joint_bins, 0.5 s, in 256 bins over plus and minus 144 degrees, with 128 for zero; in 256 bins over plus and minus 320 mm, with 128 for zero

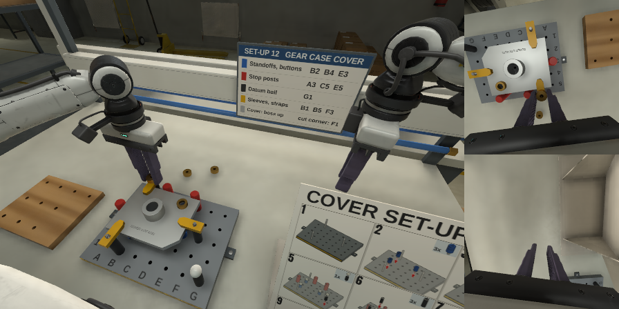R joints 106 22 -99 83 -75 89 -21, 502 -89 169, 0 0 -100, -99 16 0, 27. L joints 66 72 -59 115 86 -100 -136, 396 353 106, 0 0 -100, -5 100 0, 27. Torso joints 375. Base. Camera 148 31 500, 69 27 -67, 37 -93 0

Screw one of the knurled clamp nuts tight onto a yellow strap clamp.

128 128 128 128 128 128 128 54 131 129 125 128 129 129 104 83 128 128 128 128
